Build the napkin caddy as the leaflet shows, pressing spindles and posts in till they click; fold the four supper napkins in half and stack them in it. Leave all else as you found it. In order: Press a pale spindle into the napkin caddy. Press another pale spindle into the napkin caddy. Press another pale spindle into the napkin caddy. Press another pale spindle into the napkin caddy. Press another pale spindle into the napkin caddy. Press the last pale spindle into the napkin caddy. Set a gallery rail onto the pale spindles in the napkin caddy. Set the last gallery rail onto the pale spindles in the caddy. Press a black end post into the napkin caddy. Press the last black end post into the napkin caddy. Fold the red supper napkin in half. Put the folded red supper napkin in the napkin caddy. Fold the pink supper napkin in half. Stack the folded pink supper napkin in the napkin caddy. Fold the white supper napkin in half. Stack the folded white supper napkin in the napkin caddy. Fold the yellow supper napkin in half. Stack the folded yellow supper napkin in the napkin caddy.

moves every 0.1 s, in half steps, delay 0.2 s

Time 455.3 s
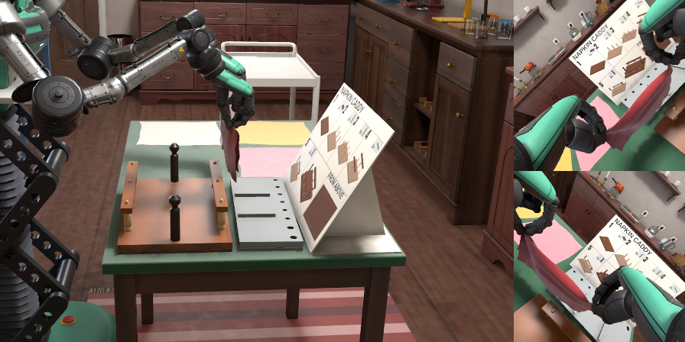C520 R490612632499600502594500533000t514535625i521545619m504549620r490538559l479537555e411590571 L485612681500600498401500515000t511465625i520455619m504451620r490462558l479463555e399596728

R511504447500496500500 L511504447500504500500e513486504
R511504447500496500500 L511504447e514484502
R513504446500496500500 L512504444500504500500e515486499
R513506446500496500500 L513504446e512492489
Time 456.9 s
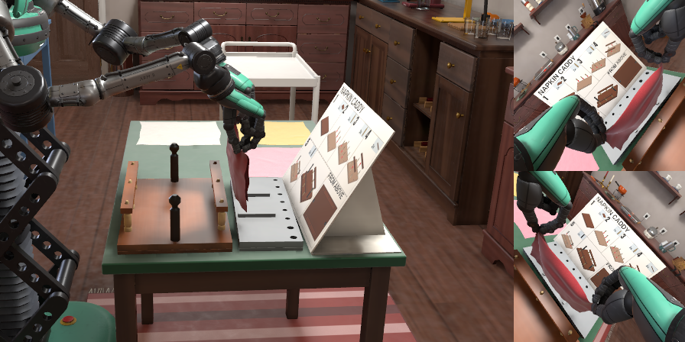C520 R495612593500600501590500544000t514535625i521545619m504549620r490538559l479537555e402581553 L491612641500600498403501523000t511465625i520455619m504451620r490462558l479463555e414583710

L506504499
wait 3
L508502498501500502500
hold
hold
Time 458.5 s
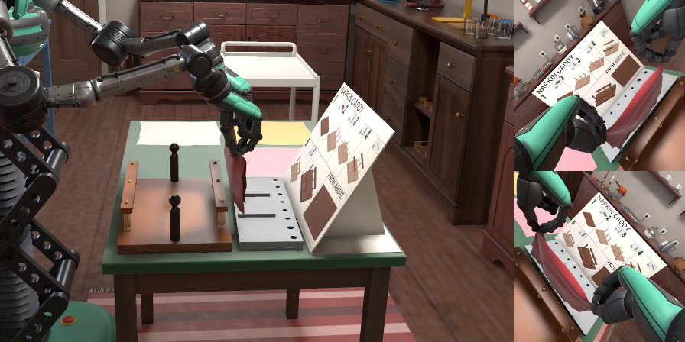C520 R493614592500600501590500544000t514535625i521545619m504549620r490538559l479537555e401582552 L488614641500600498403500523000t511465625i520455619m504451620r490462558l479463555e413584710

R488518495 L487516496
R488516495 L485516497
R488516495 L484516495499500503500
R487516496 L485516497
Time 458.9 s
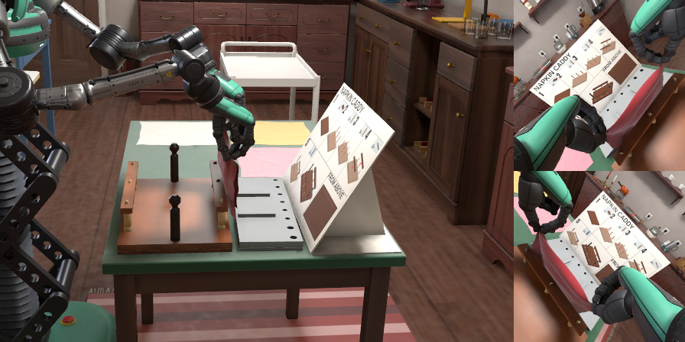C520 R489617592499600501589500545000t514535625i521545619m504549620r490538559l479537555e397582550 L484616640500600498403501523000t511465625i520455619m504451620r490462558l479463555e411586711

R487516496 L485514497
R487516496 L485516497
R487514496 L484514495
R487514496 L482514496
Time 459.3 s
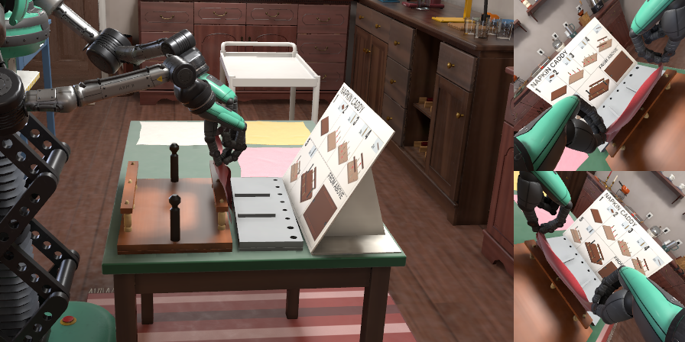C520 R485619591499600501589500545000t514535625i521545619m504549620r490538559l479537555e393581548 L480619640499600498403500523000t511465625i520455619m504451620r490462558l479463555e409589713

R487514496 L483514497
R487516496 L485514497500502500500
R487516496 L485514497
R488514495 L483514497
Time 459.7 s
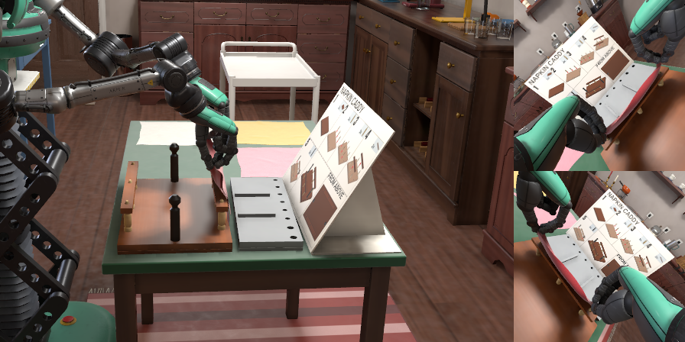C520 R481621591499600501589500545000t514535625i521545619m504549620r490538559l479537555e389581545 L475621639499600498403500523000t511465625i520455619m504451620r490462558l479463555e407591714

R487514496 L483514497
R487518496501502502500 L484516495501500502500
R488518495 L485516497
R489518496499502503500 L487516496501502502500
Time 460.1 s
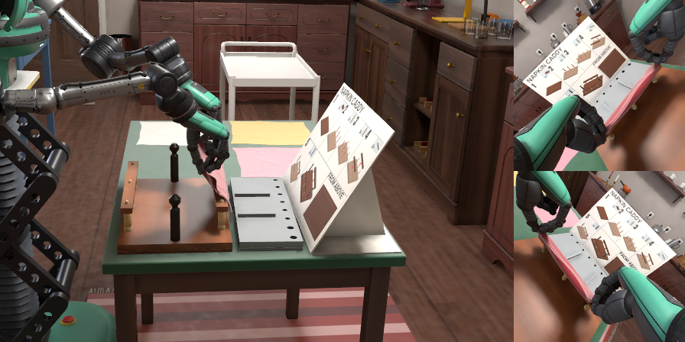C520 R476624590499600502589500545000t514535625i521545619m504549620r490538559l479537555e385579543 L471623639499600497403500523000t511465625i520455619m504451620r490462558l479463555e404594715

R489518496500502504500 L487518497500502504500
R489518496 L487518497
R492516497499500503500 L487516497e488508513
R495514498499500503500 L489512496499500503500
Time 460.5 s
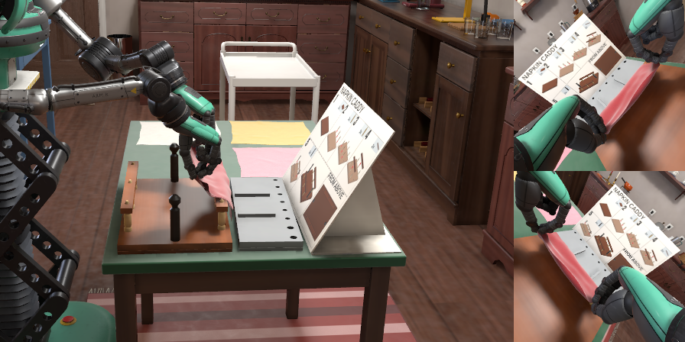C520 R472627590497600502590502545000t514535625i521545619m504549620r490538559l479537555e381578541 L466627638497600498403498524000t511465625i520455619m504451620r490462558l479463555e402596716

R498514496 L494510496
R501512497501502502500 L499510498501500502500
L502506499
hold
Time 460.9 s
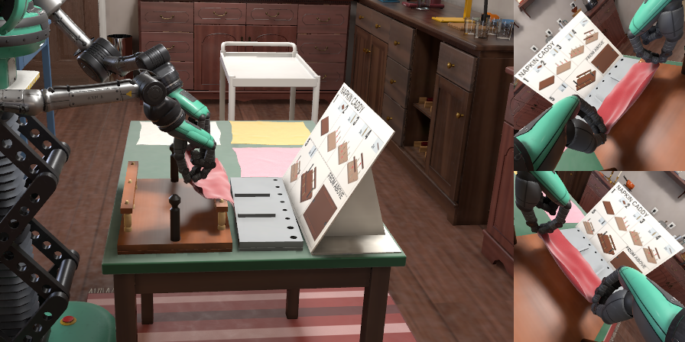C520 R470628589496600501589503545000t514535625i521545619m504549620r490538559l479537555e380578541 L464628638496600497403497524000t511465625i520455619m504451620r490462558l479463555e401596717

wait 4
R506504499
hold
hold
hold
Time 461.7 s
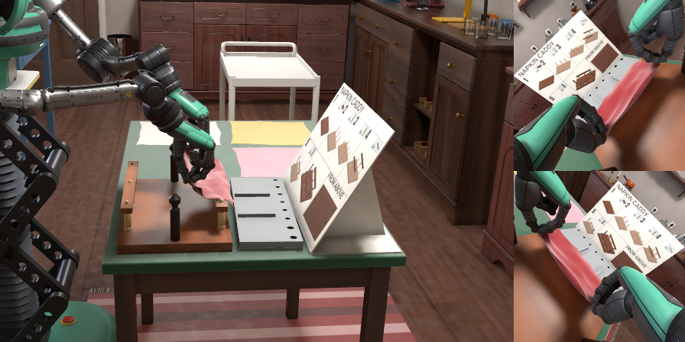C520 R469628590496600501589503545000t514535625i521545619m504549620r490538559l479537555e380577541 L464628638496600498403497524000t511465625i520455619m504451620r490462558l479463555e401596717

R506508499
R504510498 L502508499
R502510499499502503500 L497510499499500503500
R501510497 L495510498
R499512498499500503500 L495512498499500503500
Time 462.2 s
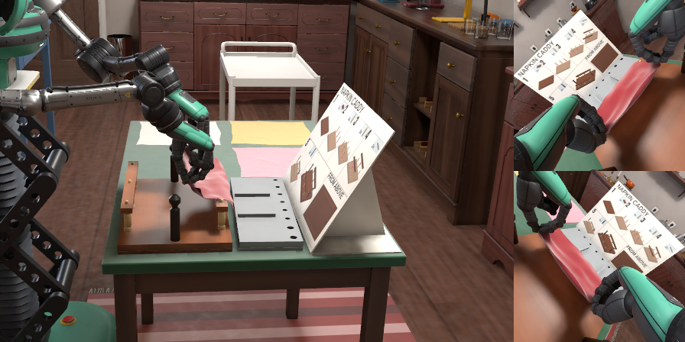C520 R469629589495600501590504544000t514535625i521545619m504549620r490538559l479537555e380577541 L463629638495600497403496524000t511465625i520455619m504451620r490462558l479463555e401596717

R499514498500500504500 L495512498502500504500
R500514500 L496512497502500504500
R500512500501502502500 L496512497499500503500
R499512498499502503500 L495512498499500503500
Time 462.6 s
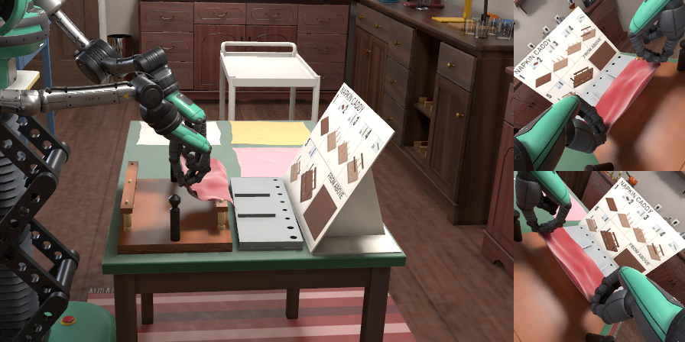C520 R467630589493600501589506545000t514535625i521545619m504549620r490538559l479537555e379577540 L461630637494600498403494524000t511465625i520455619m504451620r490462558l479463555e400597717

R499514498 L496510500499500503500
R499514498500500504500 L497512499500500504500
R499514498 L496512497
R501512497499502503500 L495512498
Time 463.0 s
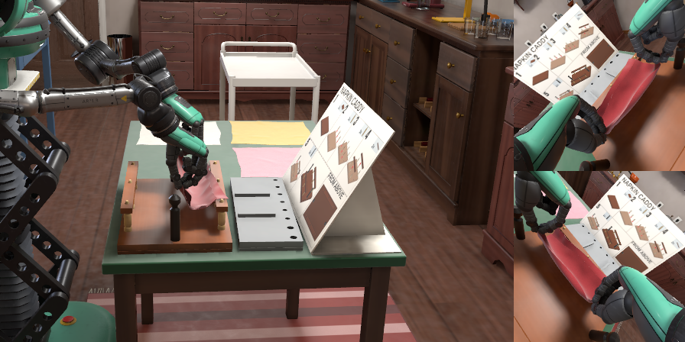C520 R465632589491600501589508545000t514535625i521545619m504549620r490538559l479537555e378577540 L459632637491600497403492524000t511465625i520455619m504451620r490462558l479463555e399598717

R499512498499502503500 L495512498499500503500
R499514498 L495512498500500504500
R499514498499500503500 L495512498
R499514498500502504500 L496512497
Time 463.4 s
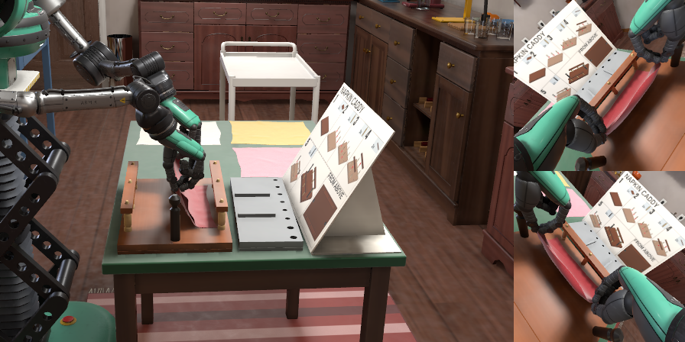C520 R463634589489599500589510544000t514535625i521545619m504549620r490538559l479537555e378577540 L457634637489599497403490523000t511465625i520455619m504451620r490462558l479463555e398599717

R499514498 L497510499499500503500
R499514498 L496510500500500504500
R500512500499500503500 L495512498
R500512500 L496512497499502503500
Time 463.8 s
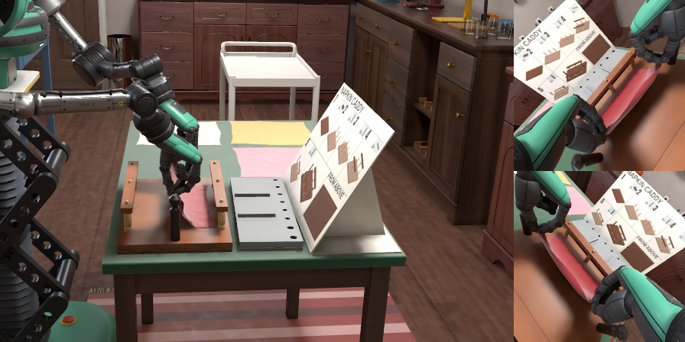C520 R461636589487599500589511544000t514535625i521545619m504549620r490538559l479537555e377577540 L456635637487599497403489523000t511465625i520455619m504451620r490462558l479463555e397599717

R499514498500500504500 L496512497500502504500
R499516498 L496514500
R501514497499502503500 L496514497499500503500
R501514497499502503500 L496512497
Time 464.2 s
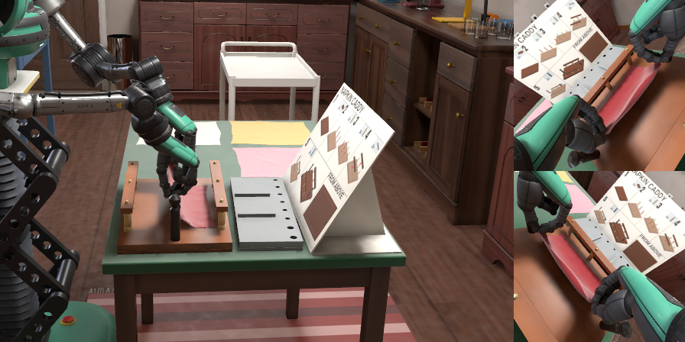C520 R459637589485599500588514545000t514535625i521545619m504549620r490538559l479537555e376577539 L454637637485599497404486524000t511465625i520455619m504451620r490462558l479463555e397600717

R500514500 L496512497501500502500
R500516500499500503500 L497512499502500504500
R502516499 L497512499
R501516497500502504500 L497514499499500503500
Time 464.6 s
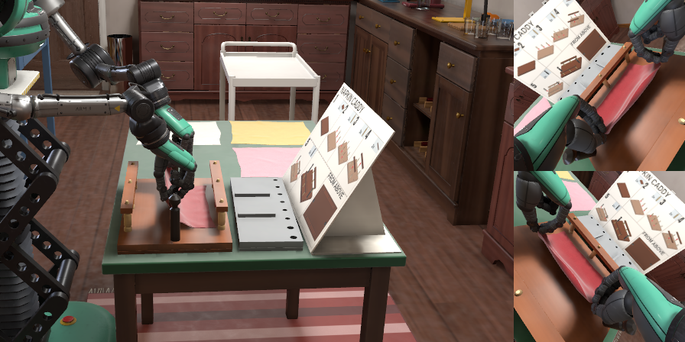C520 R457639588483599499588515544000t514535625i521545619m504549620r490538559l479537555e376577540 L452639636484599497404485524000t511465625i520455619m504451620r490462558l479463555e396600717

R499514498 L497514499499500503500
R500514500 L497514499499500503500
R500516500499500503500 L495512498499500503500
R499516498 L495514498
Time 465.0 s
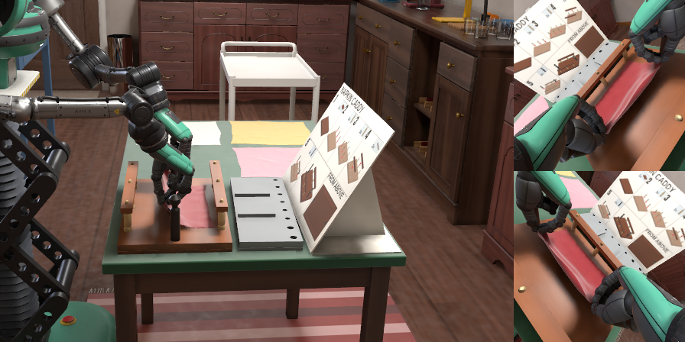C520 R456641588482598499588517544000t514535625i521545619m504549620r490538559l479537555e376577540 L451641636482598496404483524000t511465625i520455619m504451620r490462558l479463555e395601717

R501514497499502503500 L497514499502500504500
R501514497499502503500 L497512499
R502514499 L499510498499500503500
R502514499501500502500 L499510498
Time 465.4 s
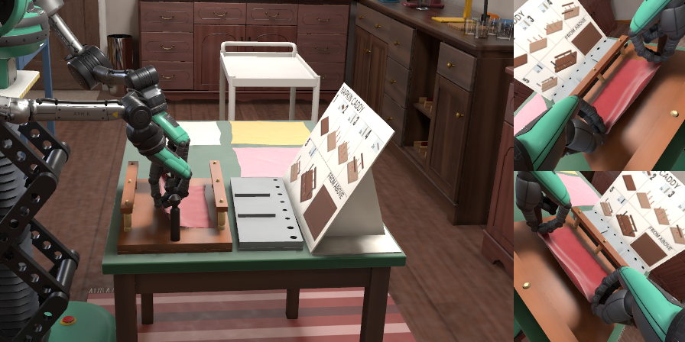C520 R455643588480598499588519544000t514535625i521545619m504549620r490538559l479537555e375577540 L449643636480598496405481524000t511465625i520455619m504451620r490462558l479463555e394601717

L500508500
L502506499
R506506499
hold
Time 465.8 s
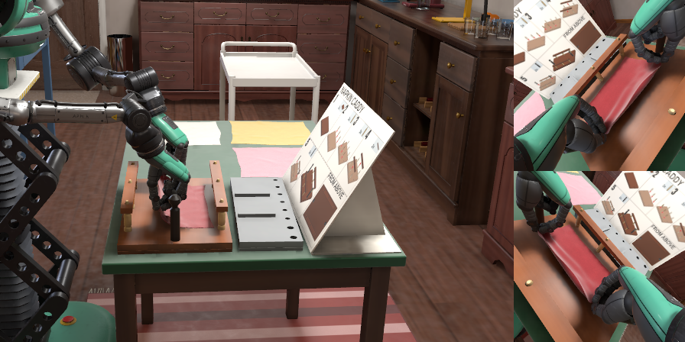C520 R454644588479598499588519544000t514535625i521545619m504549620r490538559l479537555e375577540 L448644636479598496405481524000t511465625i520455619m504451620r490462558l479463555e394602717

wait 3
L502504499
hold
hold
L504504498
hold
hold
R506508499 L502506499
R504510498 L500508500501500502500
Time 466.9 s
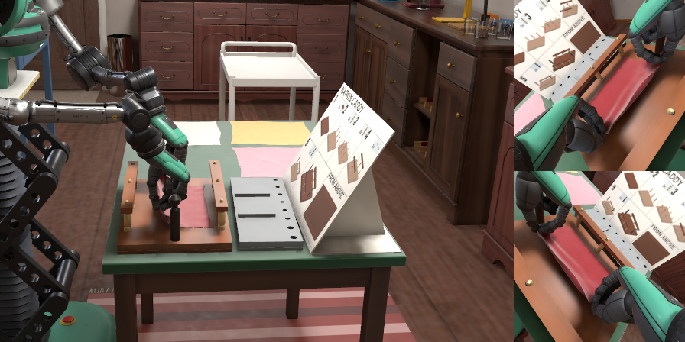C520 R454644588479598499588519544000t514535625i521545619m504549620r490538559l479537555e375577540 L448644636479598496405481524000t511465625i520455619m504451620r490462558l479463555e394602717

R502512499499502503500 L499512498
R502514499 L499512498
R502516499 L497514499
R501516497 L497514499499500503500
